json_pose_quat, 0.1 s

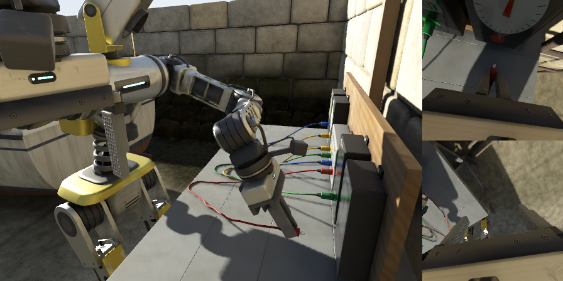R 381 -370 292, 0 0 -100, -21 -98 0, 110. L 535 -71 83, 50 7 -86, 15 -99 0, 14. Base. Camera 619 -491 422, -47 80 -36, 87 49 -4
{"right": {"position": [0.381, -0.370, 0.292], "rotation": [0.000, 0.994, -0.105, 0.000], "gripper": 0.110}, "left": {"position": [0.535, -0.071, 0.083], "rotation": [0.020, -0.963, -0.072, -0.260], "gripper": 0.014}, "base": [0.000, 0.000, 0.000]}

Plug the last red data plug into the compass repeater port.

{"right": {"position": [0.381, -0.370, 0.293]}, "left": {"position": [0.555, -0.066, 0.083], "rotation": [0.019, -0.963, -0.071, -0.259], "gripper": 0.000}}
